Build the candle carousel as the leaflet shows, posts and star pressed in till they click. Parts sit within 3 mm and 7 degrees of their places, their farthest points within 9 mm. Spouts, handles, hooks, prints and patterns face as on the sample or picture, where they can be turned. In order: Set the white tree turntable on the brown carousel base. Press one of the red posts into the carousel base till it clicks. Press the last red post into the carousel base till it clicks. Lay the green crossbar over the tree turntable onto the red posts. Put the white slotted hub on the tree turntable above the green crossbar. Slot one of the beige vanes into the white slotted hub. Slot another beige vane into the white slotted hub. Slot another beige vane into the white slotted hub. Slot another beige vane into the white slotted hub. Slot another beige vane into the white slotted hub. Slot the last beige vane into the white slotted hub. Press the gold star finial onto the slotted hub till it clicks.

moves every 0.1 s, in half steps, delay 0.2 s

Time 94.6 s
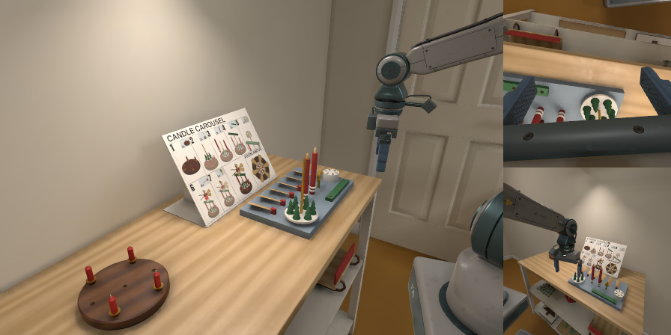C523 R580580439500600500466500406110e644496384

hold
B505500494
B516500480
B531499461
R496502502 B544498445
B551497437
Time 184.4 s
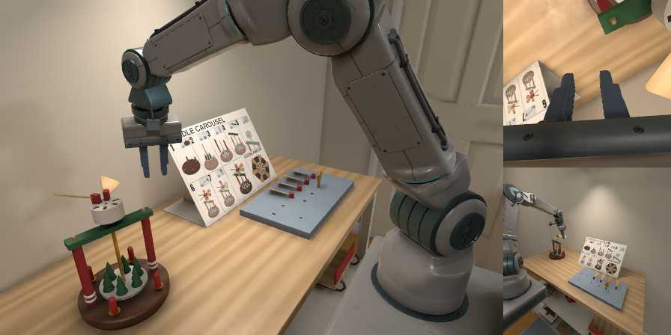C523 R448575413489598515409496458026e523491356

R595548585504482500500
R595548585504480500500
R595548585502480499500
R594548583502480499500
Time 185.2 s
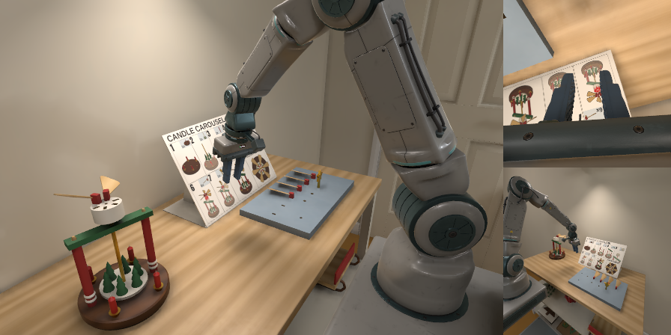C523 R488596448483597516425498433026e534487378

R595550582503482501500e514516579
R596548584503482501500e519520585
R596548584503482501500e521524589
R594548583503484501500
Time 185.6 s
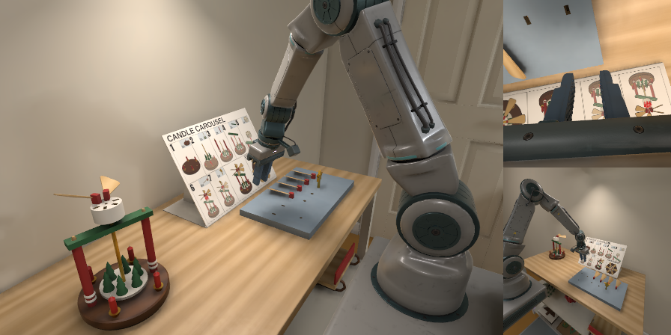C523 R507606465481597515435499424026e536490395

R586548578503488501500
R575546566502490499500
R550538541500494500500
R524530519500496500500
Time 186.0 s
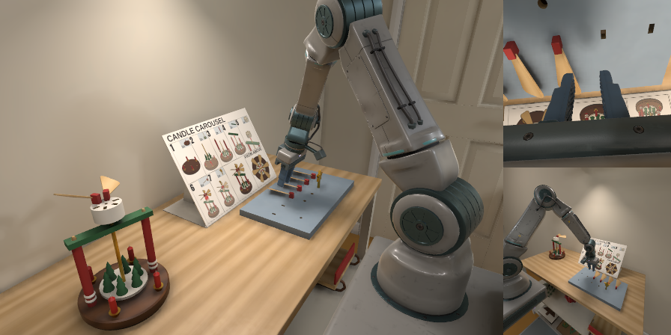C523 R525616481479597514442500418026e542496412

R506516506
R501506502
R500502500
hold
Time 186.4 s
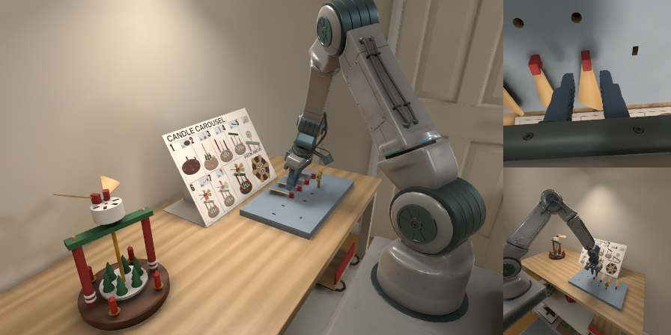C523 R528620484478597514444499417026e543499417

hold
hold
R498512501
R498524501
R498528501500502500500
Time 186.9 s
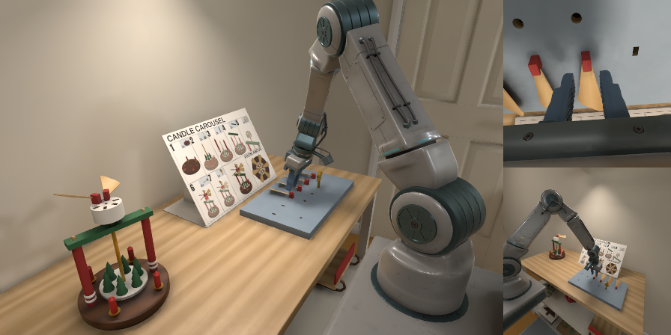C523 R528621484478597514444500417026e543499418

R500520500
R499510498
hold
hold
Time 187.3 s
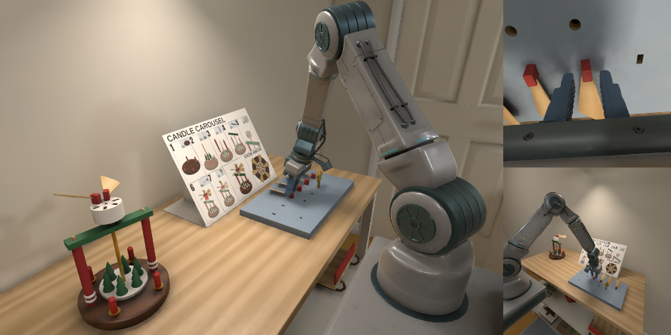C523 R528626484478597514443500418026e543501420

R500500500500500500474
hold
hold
hold
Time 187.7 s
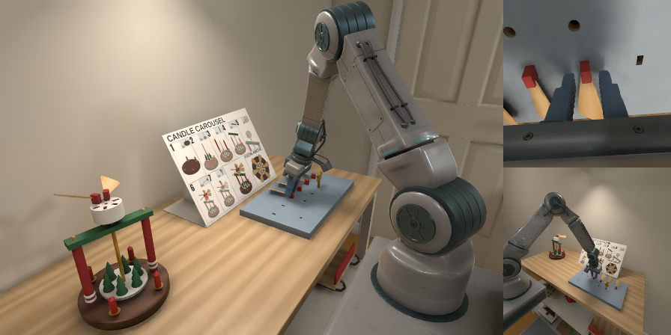C523 R528626484478597514443500418010e543501420

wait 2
R500486500
R497470499500498500500
R485450485500494500500
R467438470500490500500
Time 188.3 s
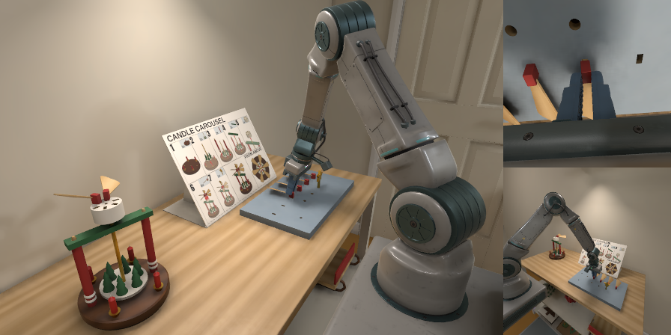C523 R528624484478597514443499418009e543501420

R447430449498484501500
R429428434498478501500
R421426427498474501500
R420426425496472502500
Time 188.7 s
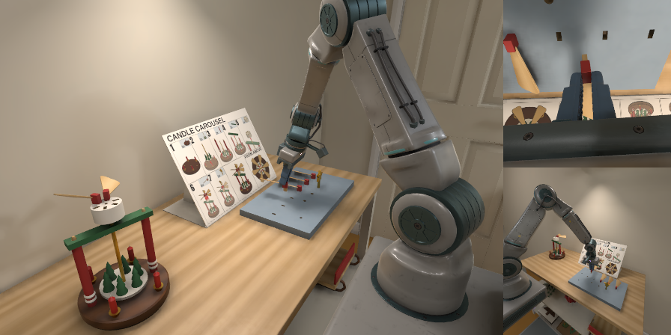C523 R518609474476597511453499412009e543492406

R422426424496470502500
R423426426496468500500
R420426425496466500500e508480448
R420428425496464500500
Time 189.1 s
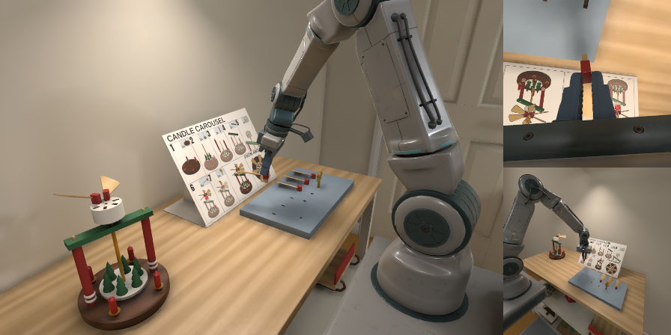C523 R501594459474597504473497404009e546485392

R419432424496462500500
R418436422496462500500
R416440418496462500500
R413446417496462500500
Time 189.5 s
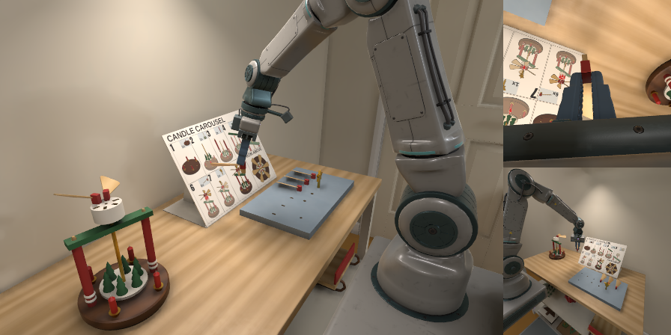C523 R484579443475597495500494400009e547483384

R413452416496462500500
R412458414496462500500
R411466412496462500500
R411470412495464498500
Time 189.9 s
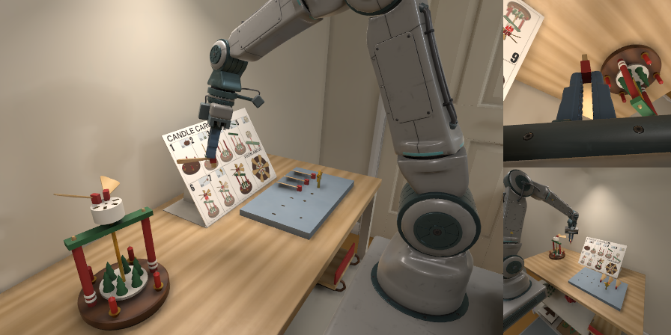C523 R466569425478596485527492404009e543483381

R409476413496466497500
R408482411497466499500
R407486410497468499500e434530488
R408486411497470499500
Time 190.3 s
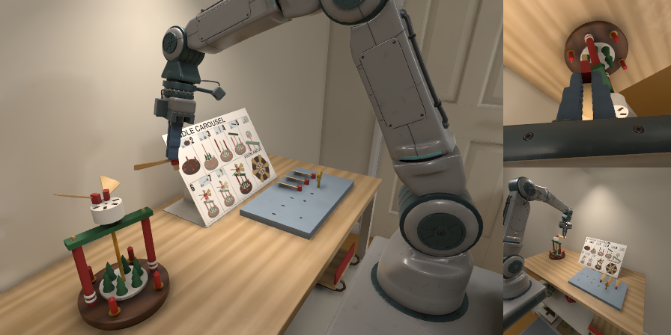C523 R447563407484596478551489414009e533487380

R408488411497472499500
R412492414497476499500
R423504426497480499500
R439518442498484501500
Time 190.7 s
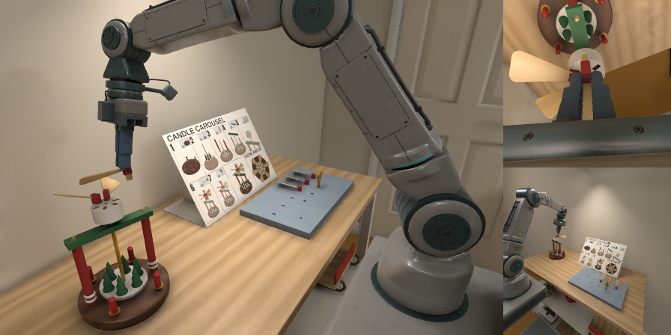C523 R431561390490596474565487425009e521493378

R467526468498492501500
R489526488498496501500
R499518498
hold
